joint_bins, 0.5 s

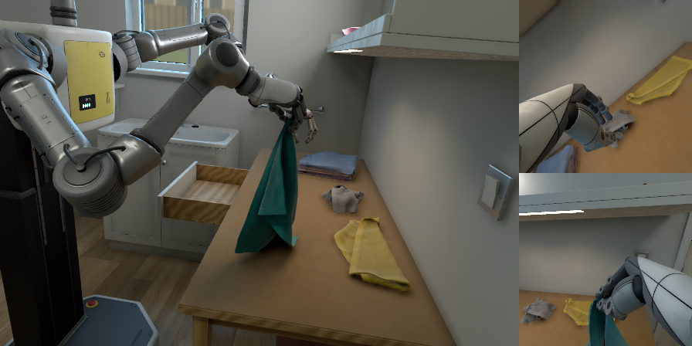R joints 47 37 -26 118 34 -76 78, 710 -107 1209, 26 59 -76, 97 -17 20, 0, tips 17 40 134, 27 54 136, 9 53 136, -11 52 132. L joints 99 70 -129 102 24 -23 102, 743 332 1061, 18 0 -98, -98 11 -17, 22, tips 15 -32 134, 25 -69 135, 7 -70 135, -11 -69 132. Torso joints 803. Base. Camera 735 -962 1363, -10 94 -33, 99 14 8

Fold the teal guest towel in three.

127 128 128 128 127 128 128 0 128 128 128 128 128 128 128 128 128 128 128 128 127 128 129 127 128 128 127 53 128 128 128 128 128 128 128 128 128 128 128 128 163 128 128 128
